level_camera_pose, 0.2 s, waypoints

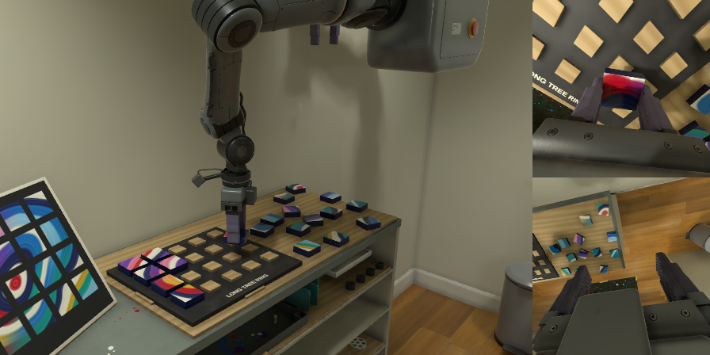R 187 68 1643, 0 100 0, 66 0 75, 94. L -66 487 1086, 0 100 0, 18 0 98, 49. Base. Camera 577, 0 31 95, 100 -1 0
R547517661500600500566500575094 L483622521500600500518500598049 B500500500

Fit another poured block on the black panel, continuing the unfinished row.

L468624506500600500454500589040
